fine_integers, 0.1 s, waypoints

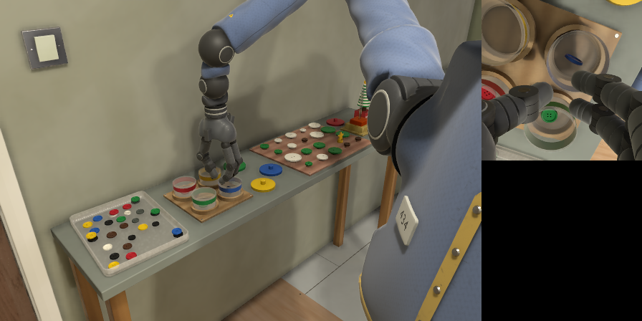R 421 -616 88, 0 0 -100, -82 57 0, 16, tips 0 -20 176, 15 19 178, -15 19 178. Base. Camera 387 376 612, -3 -90 -44, -100 4 -3
42120,-61590,8753,14633,-27777,69,1611,0,-2001,17633,1517,1850,17832,-1517,1870,17778,0,0,0

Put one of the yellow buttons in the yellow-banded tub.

45968,-59811,9097,14622,-27776,43,1596,0,-1955,17658,1517,1872,17834,-1517,1886,17776,-2,0,-6
